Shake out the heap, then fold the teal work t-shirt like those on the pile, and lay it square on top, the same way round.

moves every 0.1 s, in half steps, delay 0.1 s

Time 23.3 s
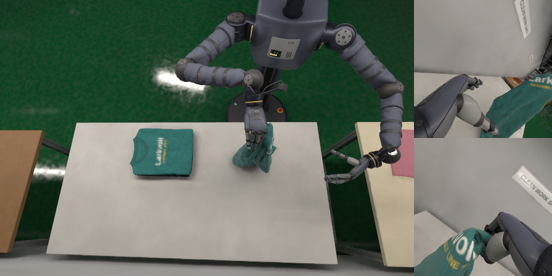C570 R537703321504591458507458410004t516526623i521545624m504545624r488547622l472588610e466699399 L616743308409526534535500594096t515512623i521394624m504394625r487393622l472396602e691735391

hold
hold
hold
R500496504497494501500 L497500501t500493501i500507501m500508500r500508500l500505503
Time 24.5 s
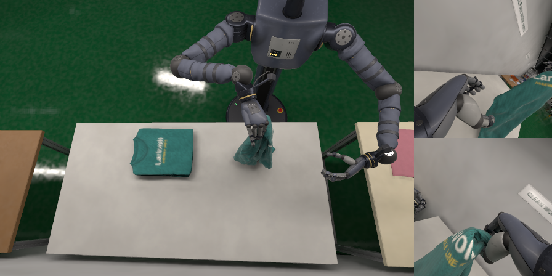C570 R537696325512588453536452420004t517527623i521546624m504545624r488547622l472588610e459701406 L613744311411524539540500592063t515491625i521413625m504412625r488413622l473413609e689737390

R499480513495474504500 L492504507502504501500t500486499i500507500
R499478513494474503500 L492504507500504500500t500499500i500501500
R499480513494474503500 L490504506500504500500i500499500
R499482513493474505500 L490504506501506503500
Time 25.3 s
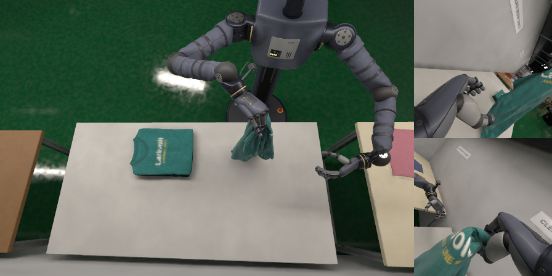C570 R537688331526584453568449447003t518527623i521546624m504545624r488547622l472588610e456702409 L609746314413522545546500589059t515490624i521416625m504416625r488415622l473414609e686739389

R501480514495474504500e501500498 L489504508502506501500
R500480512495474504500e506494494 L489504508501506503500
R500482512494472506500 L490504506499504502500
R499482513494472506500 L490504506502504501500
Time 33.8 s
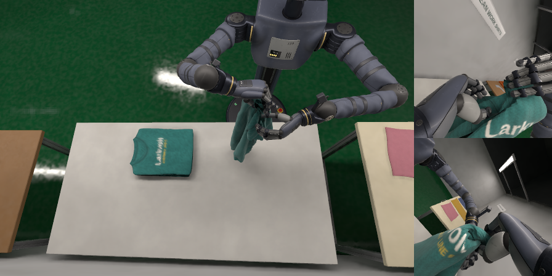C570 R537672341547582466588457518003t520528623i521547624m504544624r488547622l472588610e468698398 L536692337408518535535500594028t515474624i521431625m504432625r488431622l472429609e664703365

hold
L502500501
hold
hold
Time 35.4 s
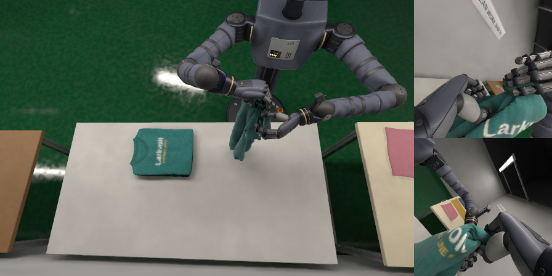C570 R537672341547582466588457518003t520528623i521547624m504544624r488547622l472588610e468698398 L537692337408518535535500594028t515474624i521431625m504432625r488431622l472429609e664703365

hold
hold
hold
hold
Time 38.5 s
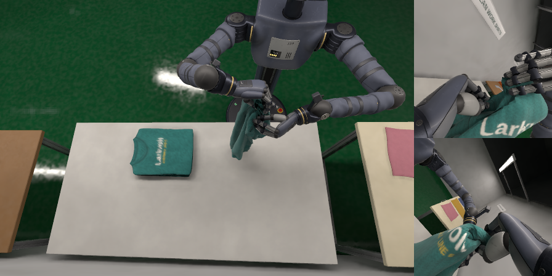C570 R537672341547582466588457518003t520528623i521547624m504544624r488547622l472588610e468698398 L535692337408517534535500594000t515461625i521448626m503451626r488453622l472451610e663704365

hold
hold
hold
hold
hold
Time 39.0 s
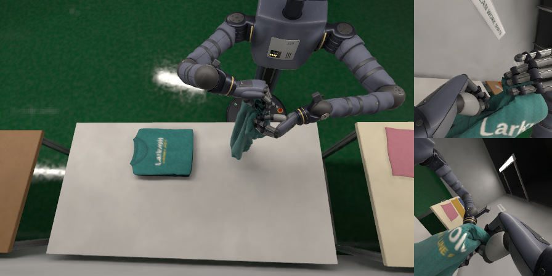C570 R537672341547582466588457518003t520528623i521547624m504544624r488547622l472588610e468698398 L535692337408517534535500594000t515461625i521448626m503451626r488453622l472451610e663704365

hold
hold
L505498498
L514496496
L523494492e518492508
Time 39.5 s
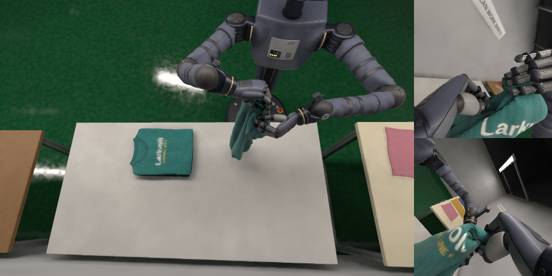C570 R537672341547582466588457518003t520528623i521547624m504544624r488547622l472588610e468698398 L537692336408517534535500594000t515461625i521448626m503451626r488453622l472451610e664703365

L531494490e524490511
L533494491
L531494490
L524494490
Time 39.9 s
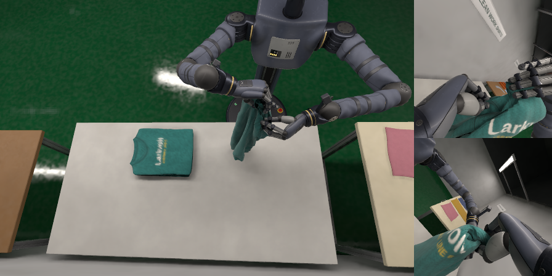C570 R537672341547582466588457518003t520528623i521547624m504544624r488547622l472588610e468698398 L543691334408517534535500594000t515461625i521448626m503451626r488453622l472451610e669703367

L517496494
L508498498
hold
hold
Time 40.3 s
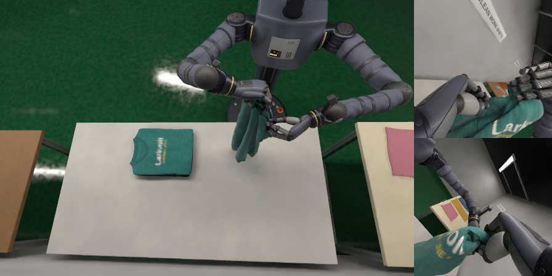C570 R537672341547582466588457518003t520528623i521547624m504544624r488547622l472588610e468698398 L545690333408517534535500594000t515461625i521448626m503451626r488453622l472451610e670703368

hold
hold
hold
hold
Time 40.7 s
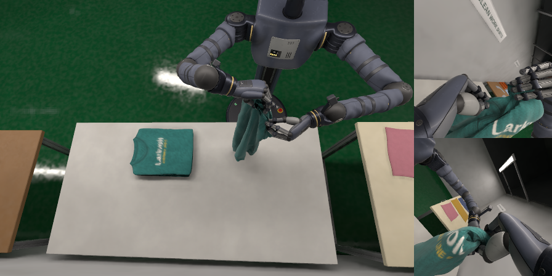C570 R537672341547582466588457518003t520528623i521547624m504544624r488547622l472588610e468698398 L545690333408517534535500594000t515461625i521448626m503451626r488453622l472451610e670703368

hold
hold
hold
hold
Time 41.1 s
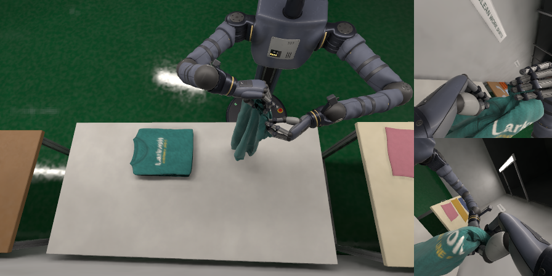C570 R537672341547582466588457518003t520528623i521547624m504544624r488547622l472588610e468698398 L545690333408517534535500594000t515461625i521448626m503451626r488453622l472451610e670703368

hold
hold
hold
hold
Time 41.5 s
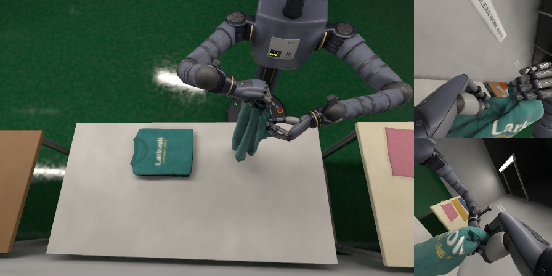C570 R537672341547582466588457518003t520528623i521547624m504544624r488547622l472588610e468698398 L545690333408517534535500594000t515461625i521448626m503451626r488453622l472451610e670703368

hold
hold
hold
hold
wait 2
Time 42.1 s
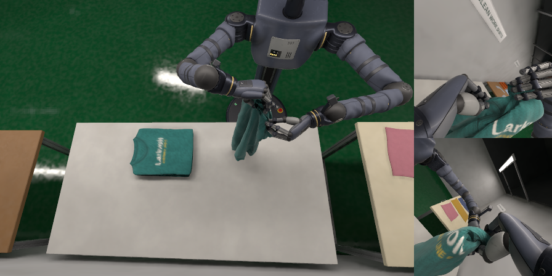C570 R537672341547582466588457518003t520528623i521547624m504544624r488547622l472588610e468698398 L545690333408517534535500594000t515461625i521448626m503451626r488453622l472451610e670703368

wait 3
Rt499526490i498487493m501499498r499505501
Rt496507498i500512502m500519502r498520502
Rt495487501i501532502m500539504r498534502l501496500
Rt496480502i500531501m500531502r498530500
Rt498478502i499521499m500517499r500514499l500501499
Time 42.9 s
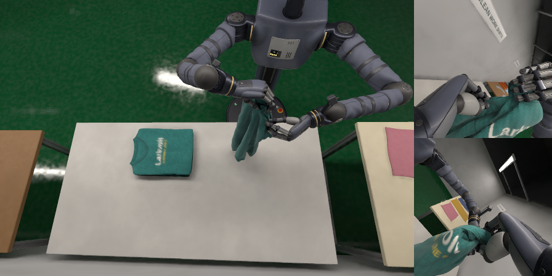C570 R537672341547582466588457518031t516524624i522568627m504572627r486573624l473584611e468698398 L545690333408517534535500594000t515461625i521448626m503451626r488453622l472451610e670703368

Rt499490500i499511498m500508498r501504498l499504498
Rm500505499r502503498
Ri500503500
hold
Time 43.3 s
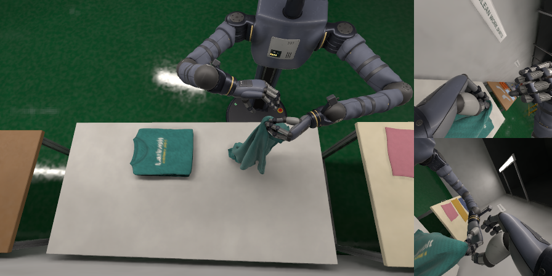C570 R537672341547582466588457518060t515509624i521584625m504584625r487583622l473583611e468698398 L545690333408517534535500594000t515461625i521448626m503451626r488453622l472451610e670703368

Rr500501500
hold
hold
hold
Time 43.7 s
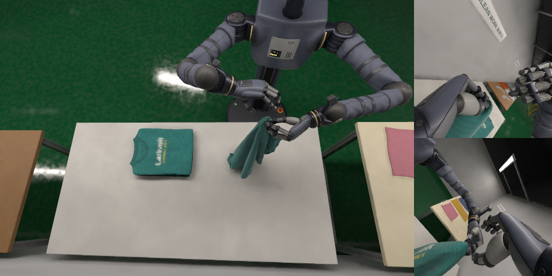C570 R537672341547582466589457518060t515509624i521584626m504584625r487585622l473583611e468698398 L545690333408517534535500594000t515461625i521448626m503451626r488453622l472451610e670703368

hold
R493488505
R482474511
R471462516
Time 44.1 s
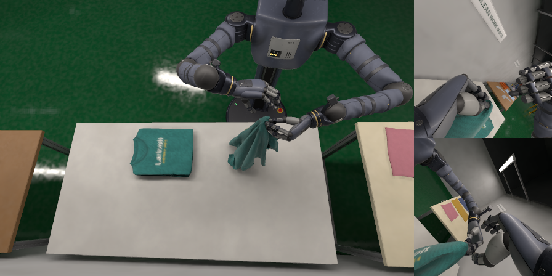C570 R536670342547582466588457518061t515509624i521584626m504584625r487585622l473583611e468696398 L545690333408517534535500594000t515461625i521448626m503451626r488453622l472451610e670703368

R461456520
R456466521502502501500
R453480522504504500500e478484522
R453492519509510500500
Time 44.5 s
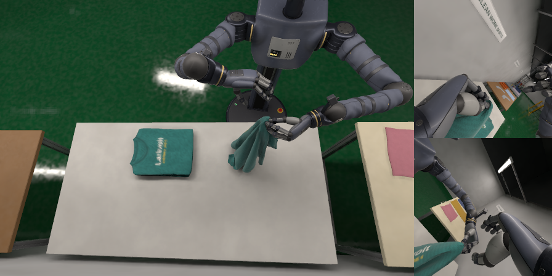C570 R526662347546582467589457517061t515509624i521584626m504584625r487585622l473583611e465692401 L545690333408517534535500594000t515461625i521448626m503451626r488453622l472451610e670703368

R451498518516516500500
R450502520519518499500
R448504519518518501500
R445508520518516501500
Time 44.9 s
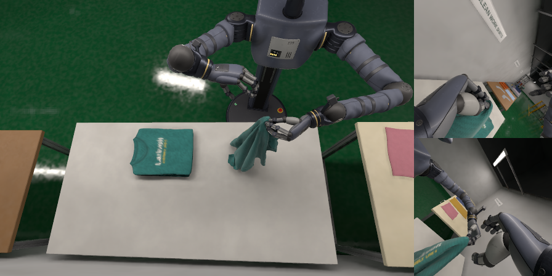C570 R515663351542586472590456500061t515509624i521584626m504584625r487585622l473583611e459692408 L545690333408517534535500594000t515461625i521448626m503451626r488453622l472451610e670703368

R444514519518516501500
R440520517516518500500
R440524517516518500500
R450524515514514499500e475508532
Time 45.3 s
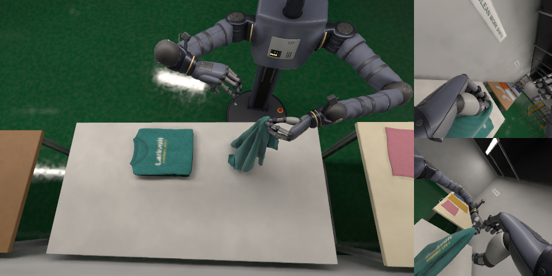C570 R504666354539589477589457484061t515509624i521584626m504584625r487585622l473583611e453695415 L545690333408517534535500594000t515461625i521448626m503451626r488453622l472451610e670703368

R465520510512510500500e482506529
R483512506
hold
hold
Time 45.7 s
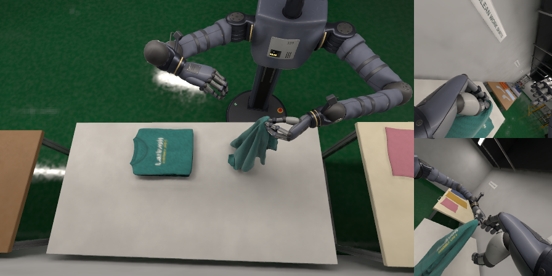C570 R497670356538590481587458476061t515509624i521584626m504584625r487585622l473583611e450696419 L545690333408517534535500594000t515461625i521448626m503451626r488453622l472451610e670704368

hold
hold
hold
hold
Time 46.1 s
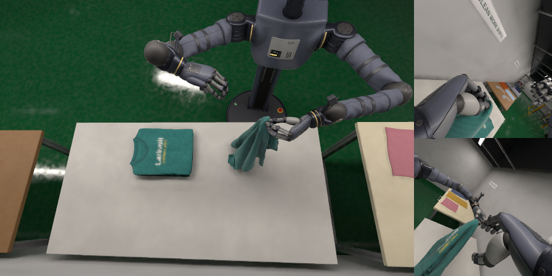C570 R497670356538590481588458476061t515509624i521584626m504584625r487585622l473583611e450696418 L545690333408517534535500594000t515461625i521448626m503451626r488453622l472451610e670704368

hold
hold
hold
hold
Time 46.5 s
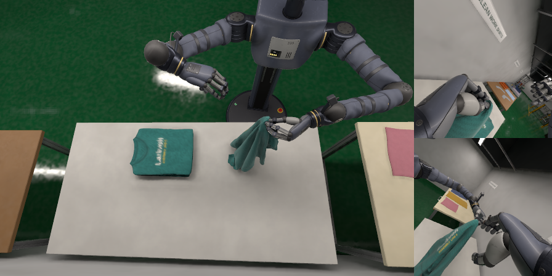C570 R497670356538590481588458476061t515509624i521584626m504584625r487585622l473583611e450696418 L545690333408517534535500594000t515461625i521448626m503451626r488453622l472451610e670704368

hold
hold
hold
hold
hold
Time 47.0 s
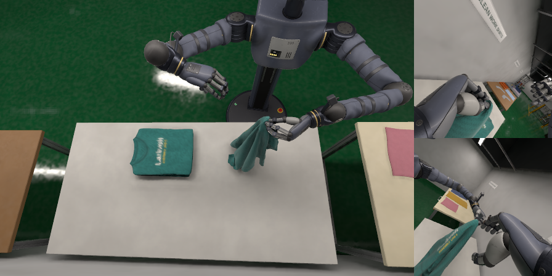C570 R497670356538590481588458476061t515509624i521584626m504584625r487585622l473583611e450696418 L545690333408517534535500594000t515461625i521448626m503451626r488453622l472451610e670704368

hold
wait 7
R500512496504502497500 L503496502496502500500
R499526493507504495500 L506492501490506501500
R498542487513508493500 L510488503484508505500
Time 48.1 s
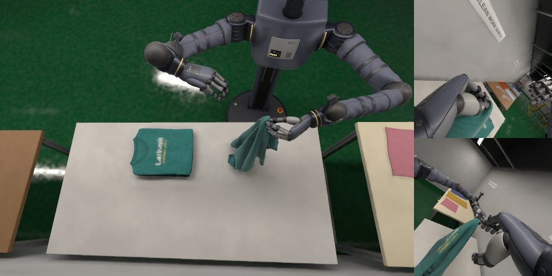C570 R497673356539590483586457474061t515509624i521584626m504584625r487585622l473583611e450697419 L546689334408518535537504593000t515461625i521448626m503451626r488453622l472451610e670705368

R498552483517510491500 L511486504479510504500
R499558481518508489500 L511484504476512505500
R498560483518508489500 L510484506478512506500
R498560483519510490500 L510484506478512506500
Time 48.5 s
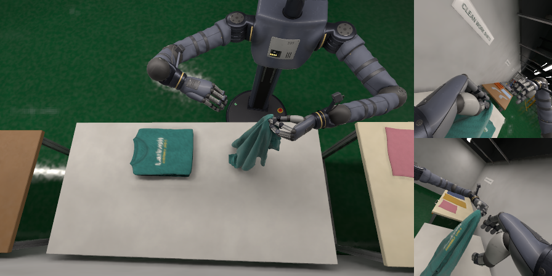C570 R497686351546589493580455461061t515509624i521584626m504584625r487585622l473583611e448705421 L548686335411521540544522587000t515461625i521448626m503451626r488453622l472451610e669712368

R498558483519510490500 L510482506476512505500
R498558483518510489500e494524510 L511482504476512505500
R498560483518510489500e494522510 L511484504478512506500
R498560483518508489500e496522511 L510484506478512506500
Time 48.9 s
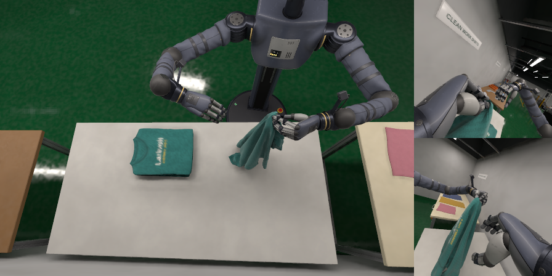C570 R497699348553585502573456449061t515509624i521584626m504584625r487585622l473583611e447711423 L551683336414525544551538577000t515461625i521448626m503451625r488453622l472451610e666719367

R498558483518508489500e499524506 L510484506476512505500
R498558483517510491500 L510484506476512505500
R498560483518510492500 L511484504478512506500
R498560483519510490500 L512482507478512506500
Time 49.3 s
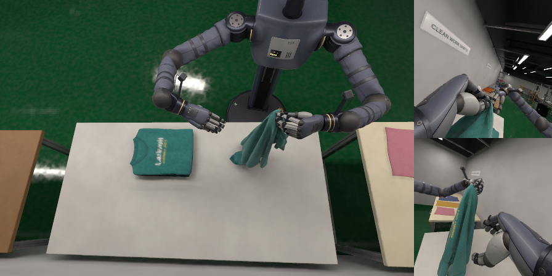C570 R497712344559580509566458438061t515509624i521584626m504584625r487585622l473583611e447716424 L553679337417530547555553565000t515461625i521447626m503451625r488453622l472451610e662724366

R499560481518510489500 L512484507476512505500
R498560483518510489500 L510484506476512505500
R498558483518508489500 L511484504476510505500
R500558484518508489500 L511484504478510506500
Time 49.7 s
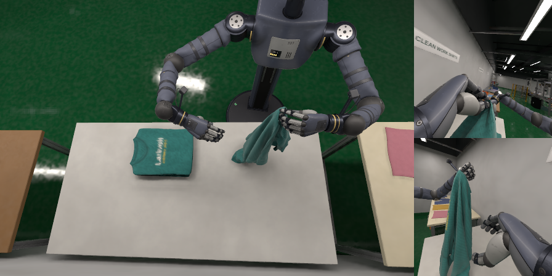C570 R497724341566574515559462429061t515509624i521584626m504584625r487585622l473583611e448722424 L556677338419535547557564551000t515461625i521447626m503451625r488453622l472451610e657726365

R500560484518510492500 L510482506479512504500e483494493
R498560483518510492500e506518497 L510482506477512503500e483490493
R498560483518510489500e507518495 L512482507476512505500e482490492
R500560484518510489500 L512484507476512505500
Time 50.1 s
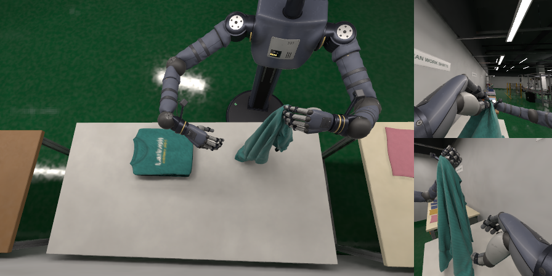C570 R497738337573565520550469419061t515509624i521584626m504584625r487585622l473583611e450727423 L559673339422541548559574532000t515461625i521447626m503452625r488453622l472451610e654725363

R500562484519510490500 L510484506476512505500
R498558483517508491500 L510482506478512506500
R498560483517508491500 L510482506479512504500
R500560484519510490500 L512484507477512503500
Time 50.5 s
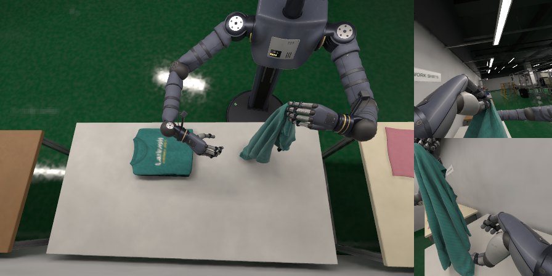C570 R496750334578558523543476413061t515509624i521584626m504584625r487585622l473583611e453732421 L561670340425545548558580516000t515461625i521447626m503452625r488453622l472451610e649722362

R499560486519510490500 L512484507476512505500
R497560485518510489500 L512482507476512505500
R500560484517510491500e520520481 L510482506476512505500
R500560484517510491500e521518482 L510484506477512503500
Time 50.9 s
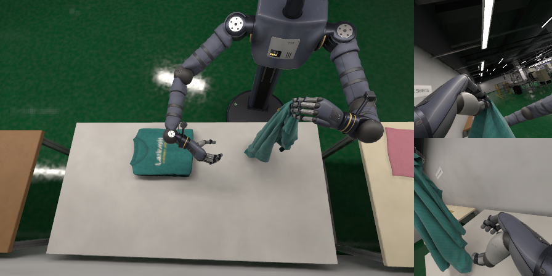C570 R496763330584548525535486407061t515509624i521584626m504584625r487585622l473583611e457738417 L563666342427551546556583496000t515461625i521447626m503452625r488453622l472451610e645718360

R497560485518510489500e525518475 L512484507479512504500
R499560486519508490500 L512482507478510506500
R500558484518508492500 L513484505478510506500
R501548487513508493500 L510486506482510504500
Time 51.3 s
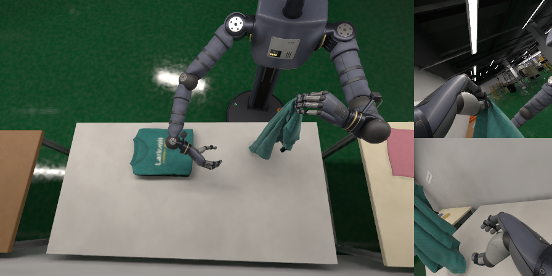C570 R496777326590537525527498404061t515509624i521584626m504584625r487585622l473583611e465742412 L566663343429556542551583476000t515461625i521447626m503452625r488453622l472451610e642713359

R500534491509506496500 L507490504487508502500
R499516497 L503494504493504501500
R500504500503500499500
hold
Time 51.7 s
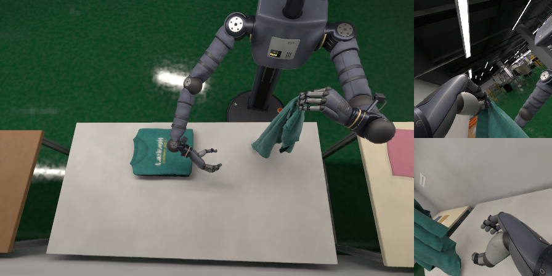C570 R496780326591534524526501403061t515509624i521584626m504584625r487585622l473583611e468743409 L567662343430558542550582471000t515461625i521447626m503452625r488453622l472451610e640711359

hold
hold
hold
L500498500
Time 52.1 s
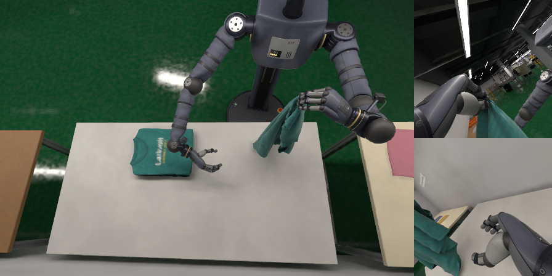C570 R496780325591534524526501403061t515509624i521584626m504584625r487585622l473583611e468743409 L567662343430557542550582471000t515461625i521447626m503452625r488453622l472451610e640711359

R500490500e499492502 L500492500e506490501
R500478500e499480502 L502480501e506478501
R500466500e499468502 L502466501e502468501
R501456503e495462504 L501454503e498458499
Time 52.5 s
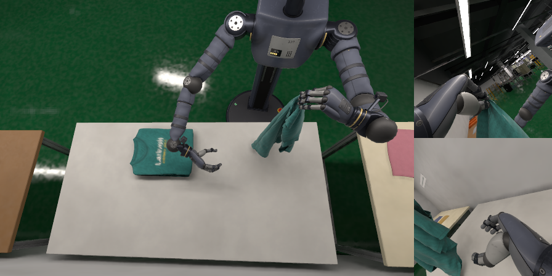C570 R496776325591534524526501403061t515509624i521584626m504584625r487585622l473583611e468739409 L567658343430557542550582471000t515461625i521447626m503452625r488453622l472451610e641706359

R501450503e492458507 L501448503e498452499
R499458502e498460503 L501456503e500460500
R500462500e502462501 L500462500e500464500
R502462501e500462500 L501462498e500464500
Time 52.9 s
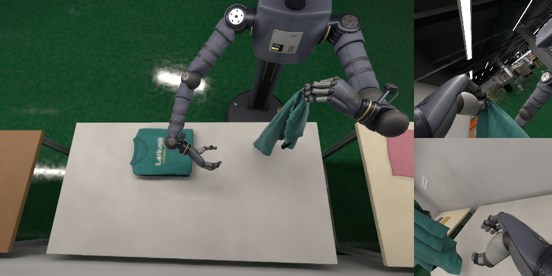C570 R496765325591534524526501403061t515509624i521584626m504584625r487585622l473583611e467730410 L567647343430557542550582471000t515461625i521447626m503452625r488453622l472451610e641697359

R500460500e499460502 L500460500e500462500
R500462500e500462500 L499462502e500464500
R500464500e502464501 L499464502e502466501
R500464500e502464501 L502462501e502464501
